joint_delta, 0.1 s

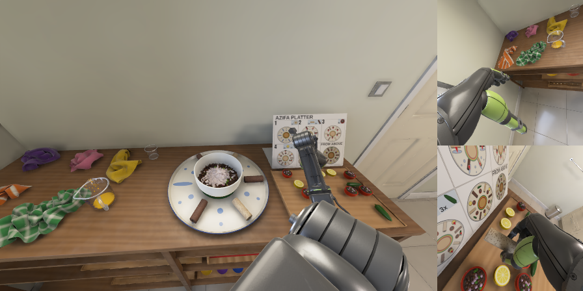R joints -6 41 50 93 -6 -105 70, 195 -723 95, 3 -8 -100, -53 -85 5, 17, tips 15 23 124, 15 67 125, 7 43 69, -10 41 62, -21 40 56. L joints 49 113 -5 108 113 -90 15, 290 438 469, 0 0 -100, -100 0 0, 96, tips 15 12 123, 21 -106 124, 4 -106 125, -13 -107 122, -28 -104 102. Torso joints 461. Base. Head -40 37. Camera 86 -57 614, 61 -51 -60, -64 -77 0

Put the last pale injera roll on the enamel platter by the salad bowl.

R498482457600491494519485t500504499i500496499m500500500r500500500l500500500 L501500499501500500500500 B500500500
